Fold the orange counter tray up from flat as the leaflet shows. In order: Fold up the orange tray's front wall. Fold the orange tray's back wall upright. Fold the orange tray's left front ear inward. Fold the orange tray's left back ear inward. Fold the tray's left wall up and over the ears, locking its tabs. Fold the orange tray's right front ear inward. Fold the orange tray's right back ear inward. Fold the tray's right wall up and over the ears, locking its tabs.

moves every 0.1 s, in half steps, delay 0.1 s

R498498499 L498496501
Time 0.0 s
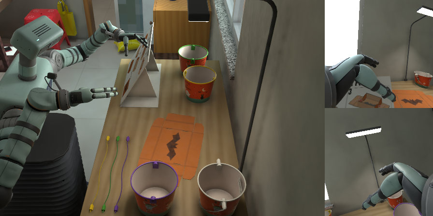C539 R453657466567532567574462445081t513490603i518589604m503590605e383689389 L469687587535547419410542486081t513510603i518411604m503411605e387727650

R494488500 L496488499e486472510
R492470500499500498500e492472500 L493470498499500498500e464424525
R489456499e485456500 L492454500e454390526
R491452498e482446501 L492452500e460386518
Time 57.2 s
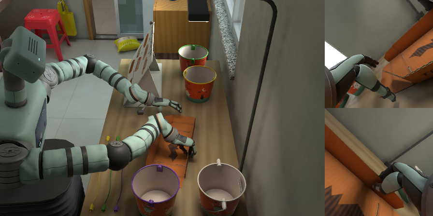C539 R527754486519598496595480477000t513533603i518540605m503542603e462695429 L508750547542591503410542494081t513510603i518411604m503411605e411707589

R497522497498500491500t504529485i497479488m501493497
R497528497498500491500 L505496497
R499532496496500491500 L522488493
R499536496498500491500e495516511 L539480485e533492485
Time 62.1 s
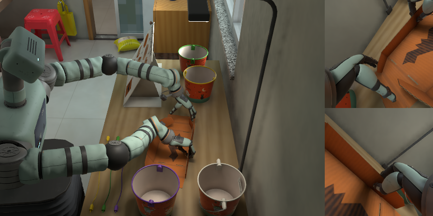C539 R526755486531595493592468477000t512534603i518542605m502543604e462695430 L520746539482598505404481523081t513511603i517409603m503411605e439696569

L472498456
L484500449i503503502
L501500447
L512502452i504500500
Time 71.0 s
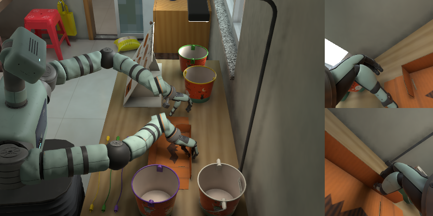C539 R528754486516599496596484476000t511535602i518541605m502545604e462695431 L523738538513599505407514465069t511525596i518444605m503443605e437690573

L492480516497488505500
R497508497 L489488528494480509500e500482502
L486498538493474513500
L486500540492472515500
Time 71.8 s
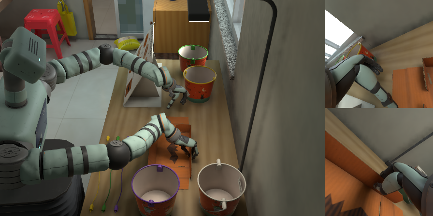C539 R528755486516599496596483476000t511535602i518541605m502545604e462695431 L518737551498600497422497437069t511525596i518444605m503443605e435686575

L494556523497490505500
L497554512
L499542504
L500522502
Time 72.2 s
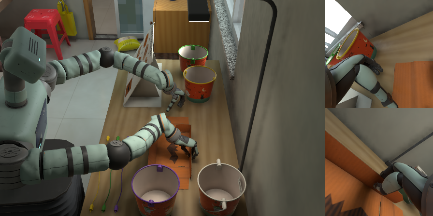C539 R528755486516599496596483476000t511535602i518541605m502545604e462695430 L517748557494600493429491430069t511525596i518444605m503443605e435690575

L500506500
hold
hold
R491486496499500487500e504488493 L500514494502498500500
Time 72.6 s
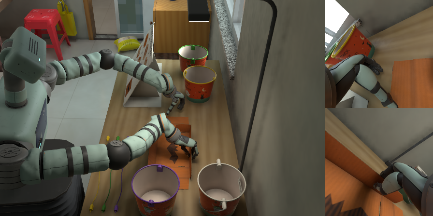C539 R528755486516599496596483476000t511535602i518541605m502545604e462695430 L517751558494600494429491431069t511525596i518444605m503443605e435692575

R486464497498500475500e508476484 L500530490
R486456499499500471500e507478487 L499526487
R484462500498500475500 L497514489500500498500
R486476499498500485500 L495504486
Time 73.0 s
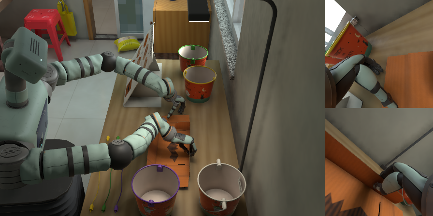C539 R527749486530595495592470477000t511535602i518541605m502545604e463691427 L518756556493600494429491430069t511525596i518444605m503443605e436695573

L495498480
L497498479
L499496481
R501504496501500504500 L496492491503506497500
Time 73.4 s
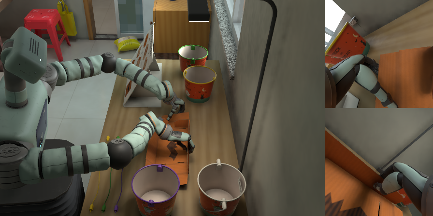C539 R526746486536593494590463477000t511535602i518541605m502545604e464690427 L517757553494600494429492430069t511525596i518444605m503443605e437695572

R502510499501500511500 L495486497505512495500i499501499
R506516500502500515500 L495478497505512495500i499502499
R509524498501500519500 L496470491505512495500i499503499
R507532498500500523500 L497466487506512493500i500503500
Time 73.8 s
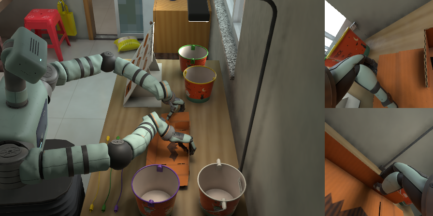C539 R527749486530595495592470476000t511535602i518541605m502545604e463691427 L517755552497600497425496434070t511525596i517443605m503443605e436694574

R505532497501500521500 L496464483506512493500i501503500
R503518497501500513500 L495462480506514493500i502502501
R499508496501500504500 L494462476506516491500i503501501
L496464468506516491500i502499501
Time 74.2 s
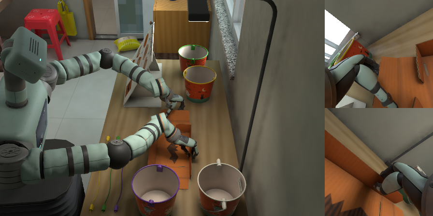C539 R528754486516599495596484476000t511535602i518541605m502545604e462694431 L516747549502600502419503442068t511525596i518445605m503443605e434691576

L497466464506516491500i501499500
L495466453504516491500i498498500e505486495
L494466449504514491500i497499499
L496478466503508495500i495499498
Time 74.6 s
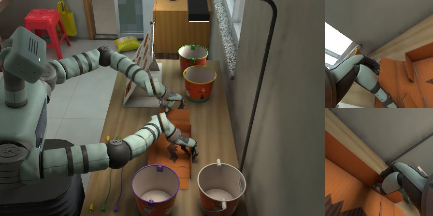C539 R528755486515599495596484476000t511535602i518541605m502545604e462694431 L515740541510599506413511453069t511525596i519443606m503443605e434688576

Li496501498
Li498502498
Li502503499
L500496498i503501501
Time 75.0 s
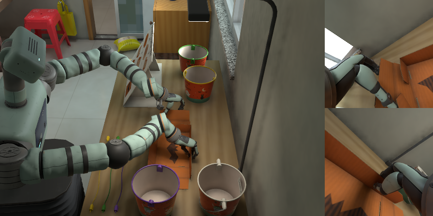C539 R528755486515599495596484476000t511535602i518541605m502545604e461694431 L515738537512599507411514456069t511525596i514443604m503443605e435688575

Li504502502
Li504504501
Li504503501
Li503501501
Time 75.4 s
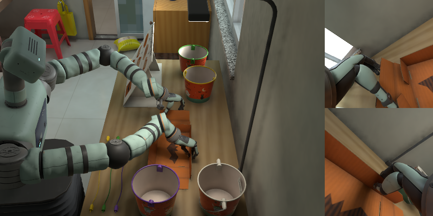C539 R528755486515599495596484476000t511535602i518541605m502545604e461694431 L515737537512599507411514456069t511525596i519445605m503443605e435688575

Li500498501
Li496496500
Li496495498
Li495493498
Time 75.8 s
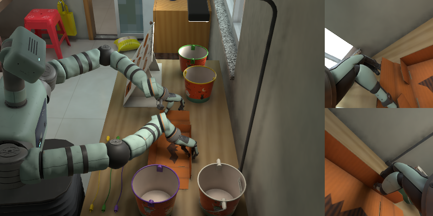C539 R528755486515599495596484476000t511535602i518541605m502545604e461694431 L515737537512599507411514456069t511525596i520444606m503443605e435688575

Li495495498
Li497499499
Li500505500
L499498498i504508501
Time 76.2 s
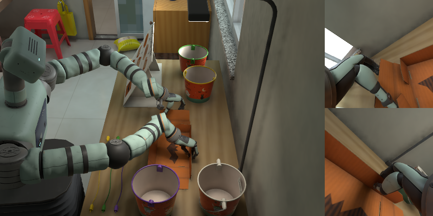C539 R528755486515599495596484476000t511535602i518541605m502545604e462694431 L515737537512599507411514456072t511525596i514438604m503443605e435688575

R497510495500500498500 L492498492497504495500i504508501
R495512497500500494500 L481500485493510488500i504508500
R495514497498500491500 L466502481489510485500i503507500
R495516497500500492500 L453502480487508484500i502503500
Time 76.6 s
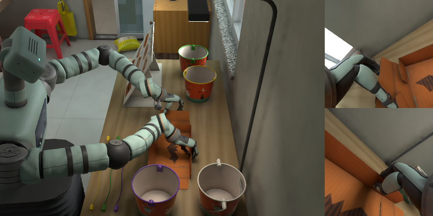C539 R528755486518598495595482476000t511535602i518541605m502545604e462694431 L513738536517598504411517459068t511525596i518446605m503443605e432688578

Rt506526486m502490495 L443504482487504486500i501498501
L434504485486498488500i498492500
L447508491493494486500i496490500
L469512492505492479500i496492498e493520502
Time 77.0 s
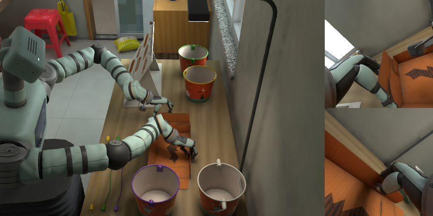C539 R528755486521598495595478476000t510535602i518541605m501545604e462695430 L501738532528596493412523459068t511525596i520445606m503443605e424690585

L485512494515490475500i495495498
R499516496500500500500 L491512494515490473500i497501498
L493512494515492473500i499504499
L493510494515492475500i500504500
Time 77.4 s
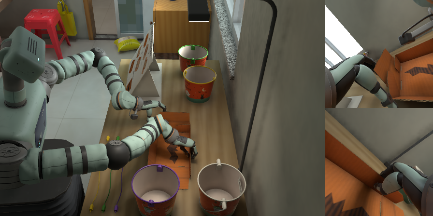C539 R528755486522598495595478477000t510535602i518541605m501545605e462695430 L497741531546589503421542456072t511525596i514437604m503443605e423697584

L497508495514494479500
L501508496510496484500
L512504495
L524498494
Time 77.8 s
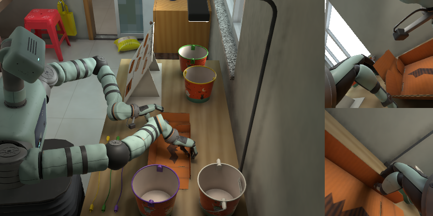C539 R528755486522598495595478477000t510535602i518541605m501545605e462695430 L496743531559580513431558457071t511525596i514440604m503443605e424705581

L531492493500504500500e516484494
L529488493500508498500
L525486492503508497500t501501499
L523486491504508493500t501502499
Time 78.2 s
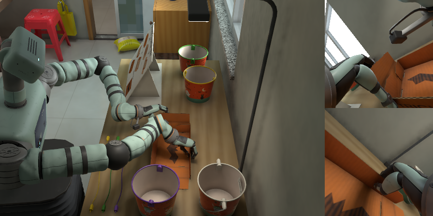C539 R528755486522598495595478477000t510535602i518541605m501545605e462695430 L502742530560579512431559459071t511525596i514441604m503443605e427703580

L516492494503506495500t501502498
L507496496t498501498
Lt495501498
Lt496499500
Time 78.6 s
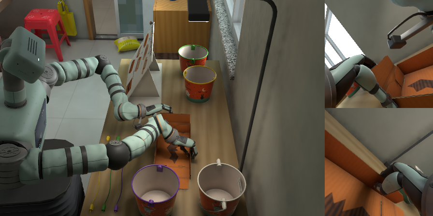C539 R528755486522598495595478477000t510535602i518541605m501545605e462695430 L505740529563577511431562463073t511527594i514441604m503443605e428702579

Lt498497503
Lt497494503
Lt495494502
L502500499t494498499
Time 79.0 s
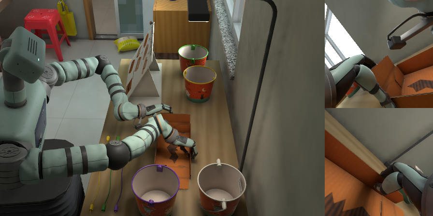C539 R528755486522598495595478477000t510535602i518541605m501545605e462695430 L505740529563577511431562463068t507523597i514441604m503443605e428702579

Lt501502499
Lt510506499
Lt511505499
Lt511505498
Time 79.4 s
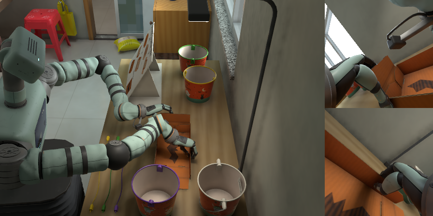C539 R528755486522598495595478477000t510535602i518541605m501545605e462695430 L505741529563577511431562463068t505523596i514441604m503443605e428702579

L503498497500504498500
L503498495500510498500t498500500
L504498491500518502500t492498500
L505500489501524504500t489496501
